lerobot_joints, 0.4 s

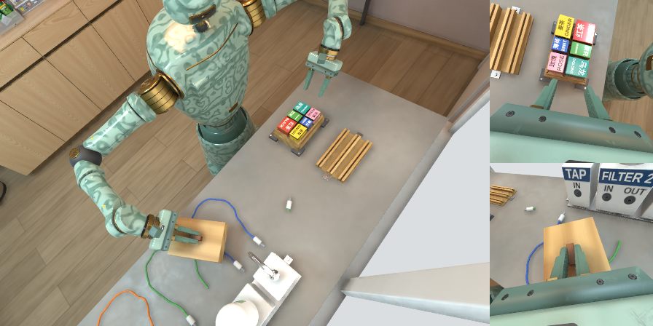R joints 131 106 -114 104 -81 61 -61, 488 -499 109, 65 40 -64, 54 -84 1, 13. L joints 121 62 -103 121 -86 72 -56, 460 167 121, 1 -51 -86, -100 0 -1, 52. Torso joints 196. Base. Camera 792 -409 870, -40 23 -89, 74 65 -17
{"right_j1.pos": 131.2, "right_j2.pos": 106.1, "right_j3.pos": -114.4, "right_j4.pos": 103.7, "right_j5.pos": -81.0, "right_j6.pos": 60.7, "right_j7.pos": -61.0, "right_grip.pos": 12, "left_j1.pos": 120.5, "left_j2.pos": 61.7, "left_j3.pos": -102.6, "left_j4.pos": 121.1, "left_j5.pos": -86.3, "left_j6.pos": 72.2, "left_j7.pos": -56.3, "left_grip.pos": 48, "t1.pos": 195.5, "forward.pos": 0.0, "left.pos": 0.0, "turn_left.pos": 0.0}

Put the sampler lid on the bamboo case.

{"right_j1.pos": 130.5, "right_j2.pos": 102.1, "right_j3.pos": -115.4, "right_j4.pos": 116.5, "right_j5.pos": -81.1, "right_j6.pos": 56.6, "right_j7.pos": -53.9, "right_grip.pos": 7, "left_j1.pos": 113.6, "left_j2.pos": 81.2, "left_j3.pos": -99.3, "left_j4.pos": 120.1, "left_j5.pos": -66.9, "left_j6.pos": 70.8, "left_j7.pos": -82.8, "left_grip.pos": 48, "t1.pos": 195.6, "forward.pos": 0.0, "left.pos": -0.1, "turn_left.pos": 0.0}
